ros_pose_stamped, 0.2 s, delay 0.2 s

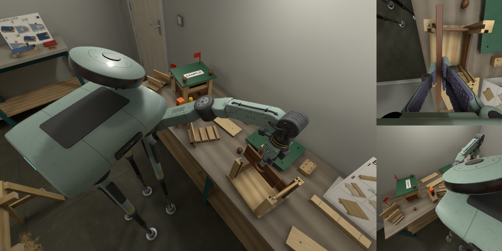R 294 -609 302, -1 1 -100, 89 -45 -1, 9. Base. Camera -179 -542 957, 54 36 -76, 56 -83 0
pose: {position: {x: 0.2941, y: -0.6091, z: 0.3020}, orientation: {x: -0.851, y: -0.526, z: -0.001, w: 0.006}}
gripper: {position: 0.0094}
base: {forward: 0.0000, left: 0.0000, turn_left: 0.000}

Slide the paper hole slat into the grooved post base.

pose: {position: {x: 0.2546, y: -0.6136, z: 0.2958}, orientation: {x: -0.853, y: -0.522, z: 0.000, w: 0.001}}
gripper: {position: 0.0069}
base: {forward: 0.0001, left: 0.0000, turn_left: 0.000}
